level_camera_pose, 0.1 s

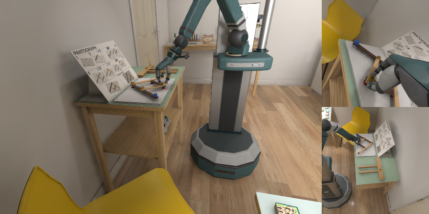R -8 321 940, -6 100 -2, -93 -6 -37, 10, tips 15 28 124, 16 63 126, 7 44 71. Base. Camera 1174, -3 46 89, 100 7 0
R498580485494600498407494463010t500500500i500500500m500500500 B500500500

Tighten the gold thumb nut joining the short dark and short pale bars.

R498580485494600498407494463007t487504500i512496500
